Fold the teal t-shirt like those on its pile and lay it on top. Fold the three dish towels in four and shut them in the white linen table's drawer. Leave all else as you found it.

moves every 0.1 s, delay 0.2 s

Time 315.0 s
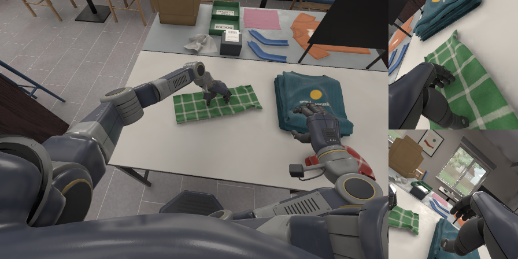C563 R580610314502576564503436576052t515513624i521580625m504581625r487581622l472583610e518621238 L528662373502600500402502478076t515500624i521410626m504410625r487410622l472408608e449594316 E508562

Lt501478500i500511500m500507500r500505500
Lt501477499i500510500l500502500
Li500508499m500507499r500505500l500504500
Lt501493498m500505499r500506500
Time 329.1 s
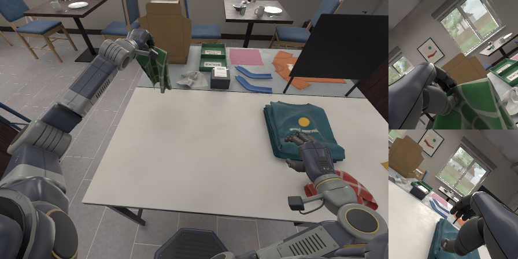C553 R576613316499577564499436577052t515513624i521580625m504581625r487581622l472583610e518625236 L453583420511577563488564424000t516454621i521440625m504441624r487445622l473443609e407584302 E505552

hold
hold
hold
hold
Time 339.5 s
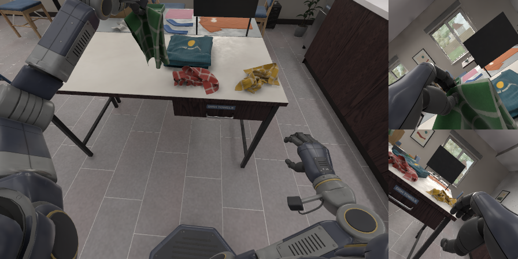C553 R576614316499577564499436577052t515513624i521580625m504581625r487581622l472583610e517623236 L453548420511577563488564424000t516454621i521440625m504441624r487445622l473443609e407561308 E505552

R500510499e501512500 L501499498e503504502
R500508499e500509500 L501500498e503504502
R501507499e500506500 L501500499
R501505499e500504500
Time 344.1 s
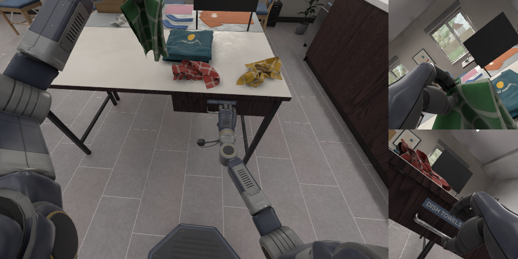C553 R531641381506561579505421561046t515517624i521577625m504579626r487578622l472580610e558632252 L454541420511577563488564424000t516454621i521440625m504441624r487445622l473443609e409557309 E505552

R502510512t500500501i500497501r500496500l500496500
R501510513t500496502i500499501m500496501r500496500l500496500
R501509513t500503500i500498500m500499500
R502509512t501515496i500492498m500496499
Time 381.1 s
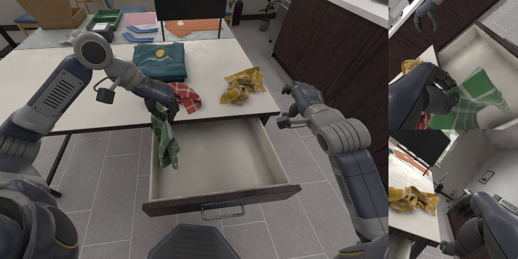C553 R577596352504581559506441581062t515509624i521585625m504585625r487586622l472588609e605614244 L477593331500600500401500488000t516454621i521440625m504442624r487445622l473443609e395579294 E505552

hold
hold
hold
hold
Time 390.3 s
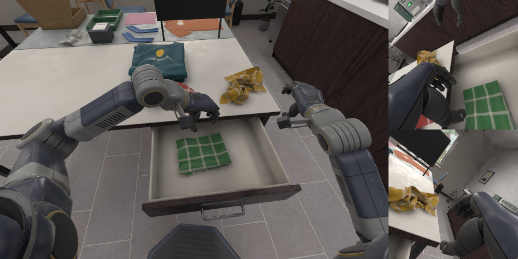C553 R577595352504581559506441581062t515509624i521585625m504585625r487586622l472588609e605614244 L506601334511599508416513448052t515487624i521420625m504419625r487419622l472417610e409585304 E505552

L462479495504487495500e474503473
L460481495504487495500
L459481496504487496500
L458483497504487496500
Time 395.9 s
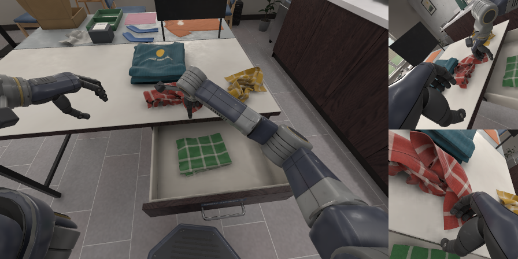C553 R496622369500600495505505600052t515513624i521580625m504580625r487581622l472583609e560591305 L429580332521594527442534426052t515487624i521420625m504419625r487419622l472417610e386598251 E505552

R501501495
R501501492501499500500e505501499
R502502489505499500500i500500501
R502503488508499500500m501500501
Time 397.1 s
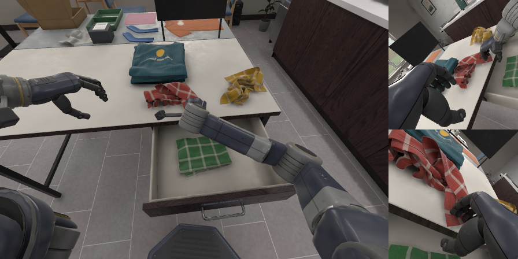C553 R497624361501596527502473596053t515513624i521580626m505582626r487581622l472583609e569601298 L429580332521594527442534426052t515487624i521420625m504419625r487419622l472417610e386598251 E505552

R502505492511500500500m500497500
R502505492511499500500
R502505492511499500500
R501505492511499500500
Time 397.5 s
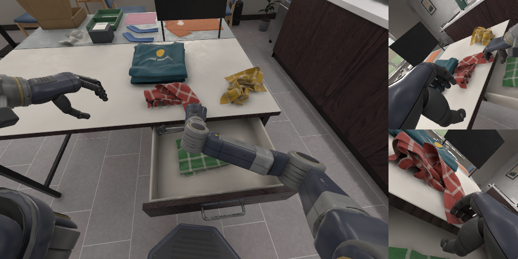C553 R497626359500590543501457590053t515513624i521580625m504581625r487581622l472583609e572605294 L429580332521594527442534426052t515487624i521420625m504419625r487419622l472417610e386598251 E505552

R501505492512499500500
R501505493512499500500m500497500
R502505493511500500500e504505493
R501504493511500500500
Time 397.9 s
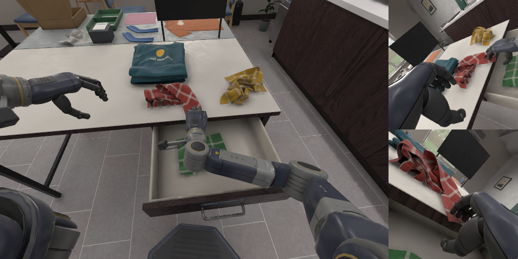C553 R497627356500581559499441581053t515513624i521580625m504581625r487581622l472583609e575609289 L429580332521594527442534426052t515487624i521420625m504419625r487419622l472417610e386598251 E505552

R501504495509499500500i500500501m500497500
R501503497506499500500
hold
R501501498
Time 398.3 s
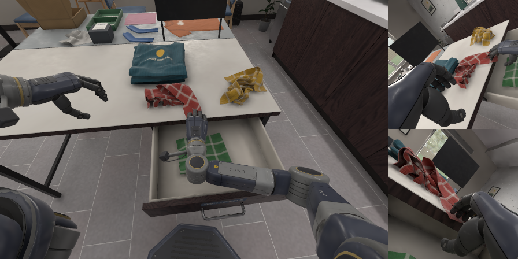C553 R497629355499572570499430572053t515513624i521581626m504581626r487581622l472583609e576612287 L429580332521594527442534426052t515487624i521420625m504419625r487419622l472417610e386598252 E505552

Ri501498500
hold
R501500500t500503500i500496499m500496499r500498500l500497500
R501499500t500505500i499498499m500498499r500495500l500494500
R501499501t501510499i499495499m500497499r500495500
R501498501t500501500i500499500m500499500r500496500l500496500
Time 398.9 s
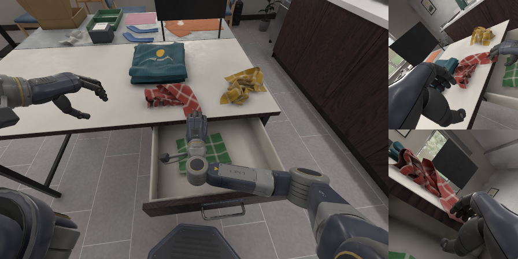C553 R498629355499571571499429571052t515514624i522581626m504580626r487580622l472582609e577612286 L429580332521594527442534426052t515487624i521420625m504419625r487419622l472417610e386598252 E505552

R501497501t500505500i500496500m500498500r500497500
R500497502t499501501m500497501l500498500
R500497502t500503500i500495500m500496500r500496500l500497500
R501497501t500502500i500495500m500495500
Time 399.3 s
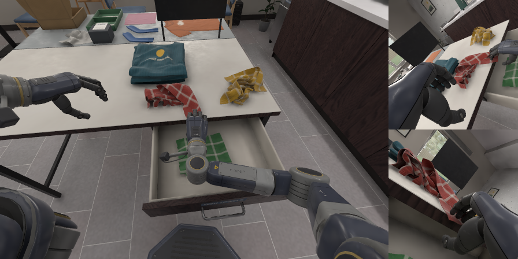C553 R498628355499571571499429571044t515519624i521578625m504578625r487575622l472576609e577612286 L429580332521594527442534426052t515487624i521420625m504419625r487419622l472417610e386598251 E505552

R501497501t500504500m500495500r500495500l500495500
R501497501i500495500m500495500
R501496501t500503500i500496500m500495500r500495500l500495500
R501496501t500504500i500496500m500495500
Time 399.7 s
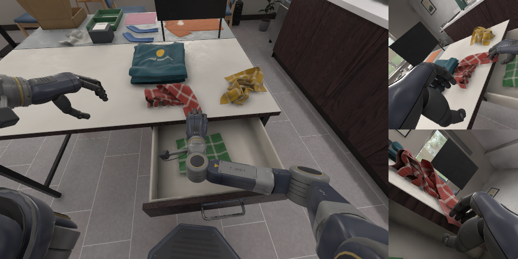C553 R497627356499571570499430571036t515522624i521573625m504574625r487571622l472574609e577611287 L429580332521594527442534426052t515487624i521420625m504419625r487419622l472417610e386598251 E505552

R500495501i500496500m500495500r500496500l501496500
R500495500t500504500i500496500m500495500r500497500
R501495500t500504500i500496500m500495500r500496500l500496500
R501494502t500504500i500495500m500496500l500497500
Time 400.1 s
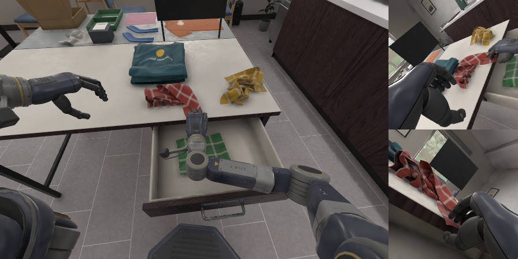C553 R497626357499571570499430571025t515527624i521567625m504567625r487566622l472568609e576611287 L429580332521594527442534426052t515487624i521420625m504419625r487419622l472417610e386598251 E505552

R501493503t500504500i500495500m500496500r500496500l500496500
R501493503t500502500i500497500m500499500r500497500l500497500
R501493503t500505498i500498499m500498499r500495500l500495500
R501493504t500503500i500497500m500497500r500498500l500498500
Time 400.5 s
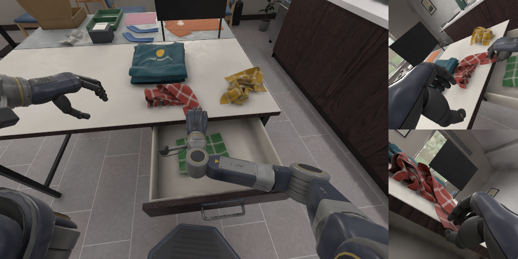C553 R497624358499571570499430571016t515531624i521563625m504562625r487562622l472564609e576610288 L429580332521594527442534426052t515487624i521420625m504419625r487419622l472417610e386598251 E505552

R501493504t500504499i500498500m500498500r500496500l500496500e500494505
Rt501510497i500494498m500497499e500495504
Rt499500501i500499500m500499500r500501500l500501500
Rt500503499i500498499m500499499r500498500l500498500
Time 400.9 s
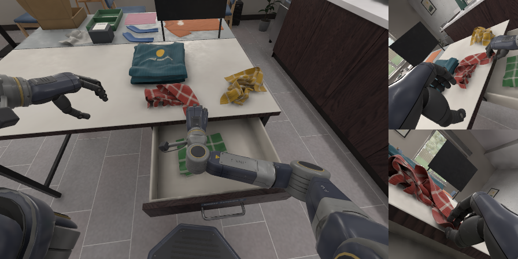C553 R497621360499571570499430571008t516536624i521559625m504558625r487557622l472559609e576608290 L429580332521594527442534426052t515487624i521420625m504419625r487419622l472417610e386598251 E505552

R501499499t501508497i500495499m500497499
Rt502516493i499491497m500495498r500496500l500496500
Rt501512496i499493498
R501499500t501509497m500498500
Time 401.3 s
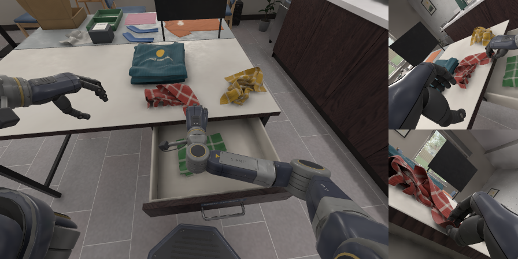C553 R497620360499571570499430571000t516541622i521555624m504556624r487555622l472557610e576608290 L429581332521594527442534426052t515487624i521420625m504419625r487419622l472417610e386598251 E505552

Rt501508497i500494498r500499500
Rt501505498i500495498r500499500l501499500
R501499499t501502499i500496499m500499500
Rt501500500i500498499m500500501r500499500l500499500
Rt500498501i500499500m500501501
hold
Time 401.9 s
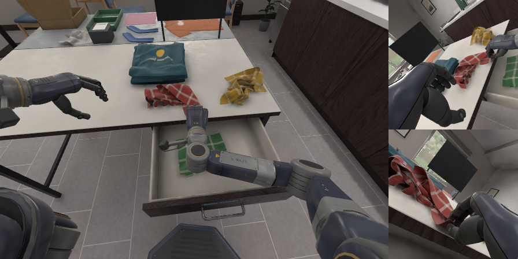C553 R498620360499571570499430571000t515542622i521556625m504554624r487552622l473554609e576608290 L429580332521594527442534426052t515487624i521420625m504419625r487419622l472417610e386598251 E505552

Rt501505499i500496499m500499499
Rt502513495i500492497m501496498l500499500
Rt502517493i500490496m501495498r500499500
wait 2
R500491502
R499482506499500500500
R497473511497500500500
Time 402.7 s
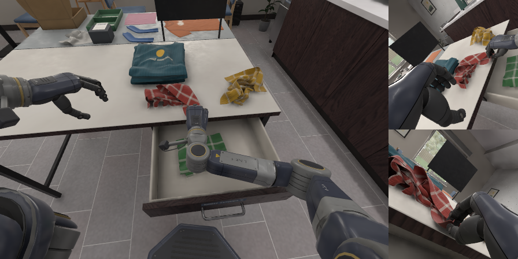C553 R498620360499571570499430571000t516543622i522555625m505553624r487551622l472553609e576608290 L429581332521594527442534426052t515487624i521420625m504419625r487419622l472417610e386598251 E505552

R496467514496500500500e493482518
R496464516496500500500e492478520
R496464517496500500500e489477519
R494465517495501500500e486476519
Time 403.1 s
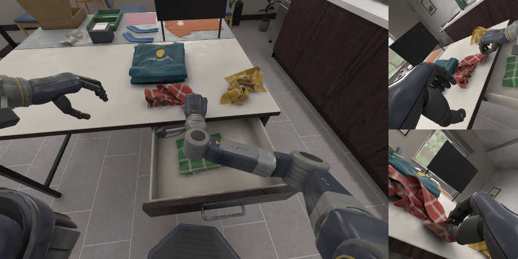C553 R496610365499574568499432574000t516543622i522555625m505553624r487550622l472552609e574603295 L429580332521594527442534426052t515487624i521420625m504419625r487419622l472417610e386598251 E505552

R492465517494501500500e483474519
R491465517493501500500e481473517
R490465517494501501500e480472515
R489465518494501501500
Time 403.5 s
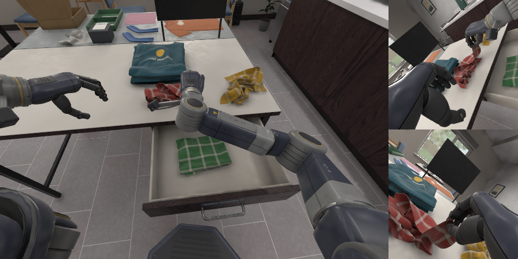C553 R493594373500579561499439579000t516543622i522555625m505553624r487550622l472552609e568592304 L429580332521594527442534426052t515487624i521420625m504419625r487419622l472417610e386598251 E505552

R489467518494501500500
R491473514495501500500
R494481509497501500500
R497490504
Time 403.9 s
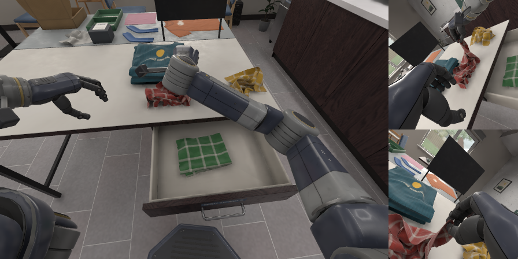C553 R489582380500584554501446584000t516543622i522555625m505553624r487550622l472552609e558579310 L429581332521594527442534426052t515487624i521420625m504419625r487419622l472417610e386598251 E505552

hold
hold
hold
hold
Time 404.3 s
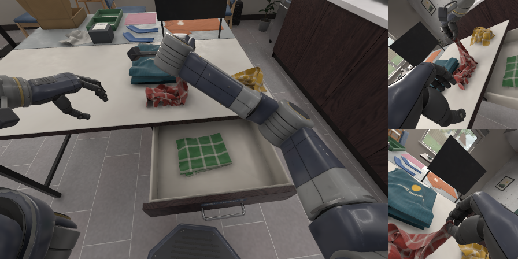C553 R486575384501587550501450587000t516543622i522555625m505553624r487550622l472552609e554575311 L429580332521594527442534426052t515487624i521420625m504419625r487419622l472417610e386598251 E505552

R501499499
hold
hold
R501496499 L501496499e498495499
R501493499e501492501 L501493499e498491499
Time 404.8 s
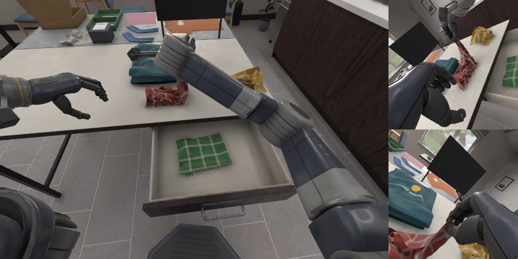C553 R486575384501586550501450586000t516543622i522555625m505553624r487550622l472552609e554575311 L429580332521594527442534426052t515487624i521420625m504419625r487419622l472417610e386598251 E505552

R501490499e501488500 L501490499e500490500
R502486499e501487500 L501487499e501488500
R501483499e500484500 L501484499e500484500
R501481498e500482500 L501481498e500482500
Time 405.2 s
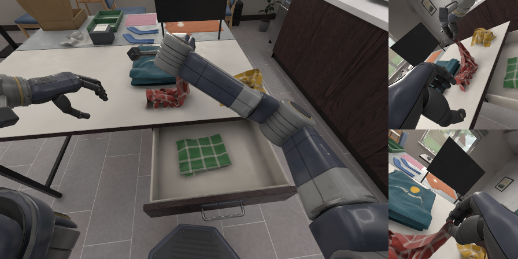C553 R486575384501586550501450586000t516543622i522555625m505553624r487550622l472552609e555575311 L429580332521594527442534426052t515487624i521420625m504419625r487419622l472417610e385598251 E505552

R501478498e499480500 L501477498e500479501
R501475499e499477500 L501475499e499476502
R501472499e498475501 L501473499e498475503
R501475499e499478500 L501476499e499478502
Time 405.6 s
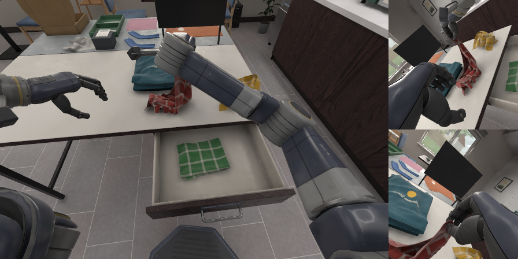C553 R486574384501586550501450586000t516543622i522555625m505553624r487550622l472552609e555574311 L429580331521594527442534426052t515487624i521420625m504419625r487419622l472417610e385597251 E505552

R501478499e499480500 L501478499e500479501
R501480499e500480500 L501479499e500480501
R501481498e500481500 L501480499e500481500
R501480498e500481500 L501480499e500481500
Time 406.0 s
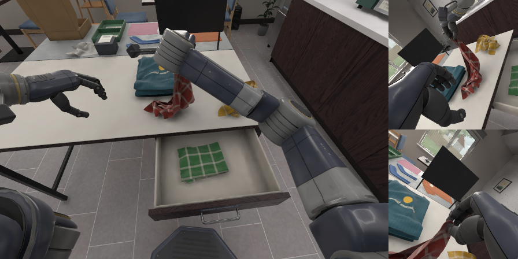C553 R486573384501586550501450586000t516543622i522555625m505553624r487550622l472552609e554575311 L429579332521594527442534426052t515487624i521420625m504419625r487419622l472417610e385597251 E505552

R501479499e499480500 L501479498e500480501
R501479499e500480500 L501479498e500481501
R501480499e500481500 L501480499e501481501
R501479499e500480500 L501479499e501480501
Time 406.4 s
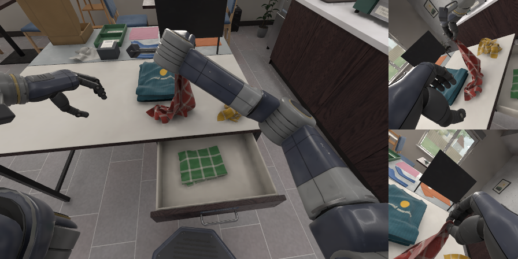C553 R486573384501586550501450586000t516543622i522555625m505553624r487550622l472552609e554574311 L429578331521594527442534426052t515487624i521420625m504419625r487419622l472417610e385597251 E505552

R501478498e500479500 L501478499e500479501
R501478498e500479500 L501479499e500479501
R501479499e500480500 L501480499e500480500
R502480499e500481500 L501480498e500481500
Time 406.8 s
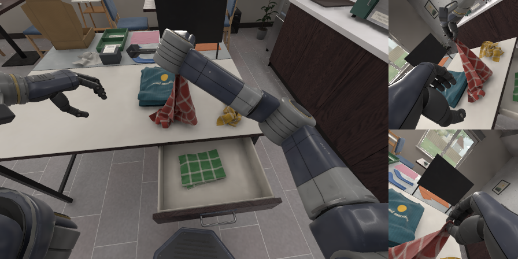C553 R486573383501586550501450586000t516543622i522555625m505553624r487550622l472552609e554575311 L429578332521594527442534426052t515487624i521420625m504419625r487419622l472417610e385597251 E505552

R501481498e500482500 L501480498e500481501
R501480498e499481500 L501480499e500481501
R501480499e499481500 L501480499e500480501
R501480499e500481500 L501480499e500481501
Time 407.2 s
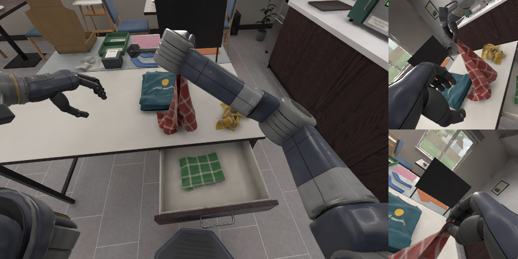C553 R486573383501586550501450586000t516543622i522555625m505553624r487550622l472552609e554574311 L429578331521594527442534426052t515487624i521420625m504419625r487419622l472417610e385597251 E505552

R501480498e500481500 L501480498e500481501
R501480498e500481500 L502480498e500481501
R502480499e500481500 L502480498e500481501
R502481499e499482500 L501481499e501481501
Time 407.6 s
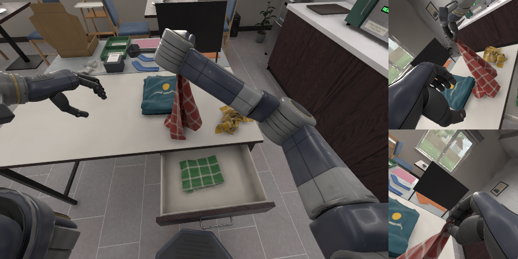C553 R486573383501586550501450586000t516543622i522555625m505553624r487550622l472552609e554574311 L429578331521594527442534426052t515487624i521420625m504419625r487419622l472417610e385597251 E505552

R501479499e499480500 L501479499e500480501
R501480498e499480500 L501480499e500480501
R501479498e499480500 L501480498e500481501
R501480498e499481500 L501481498e501482501
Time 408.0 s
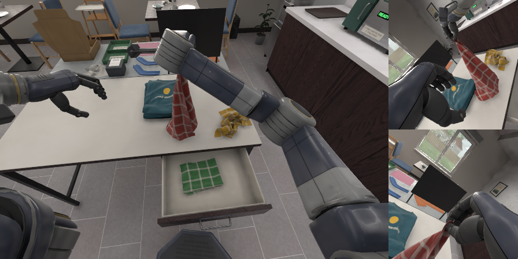C553 R486573384501586550501450586000t516543622i522555625m505553624r487550622l472552609e554575311 L429578331521594527442534426052t515487624i521420625m504419625r487419622l472417610e385597251 E505552

R501480499e499481500 L501480499e500481501
R501481499e500481500 L501480499e500480501
R502481498e500481500 L501480499e500481500
R502479498e500481500 L502480498e501481501
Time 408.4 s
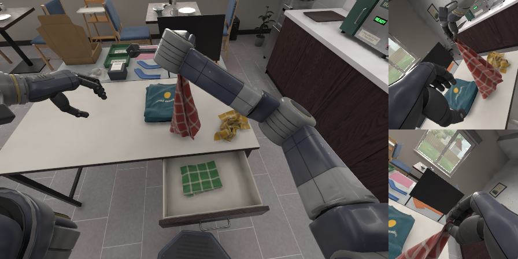C553 R486573384501586550501450586000t516543622i522555625m505553624r487550622l472552609e554574311 L429578332521594527442534426052t515487624i521420625m504419625r487419622l472417610e385597251 E505552

R501478498e499480500 L502478498e500480501
R501478498e499479500 L501478498e500479501
R501478499e499479500 L501479499e500479501
R501479499e500479500 L501479499e500479501
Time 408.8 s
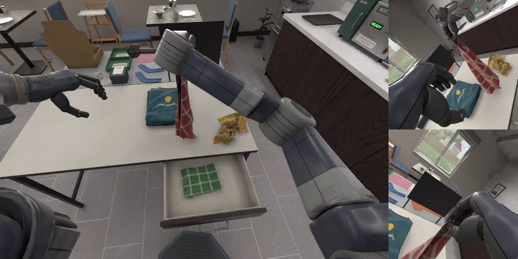C553 R486573383501586550501450586000t516543622i522555625m505553624r487550622l472552609e554574311 L429579331521594527442534426052t515487624i521420625m504419625r487419622l472417610e385596251 E505552

R501480498e500480500 L501480499e500480500
R502483498e500482500 L501483498e502483499
R502486498e501484499 L501486498e503486499
R501489499e500488500 L502489498e501489500
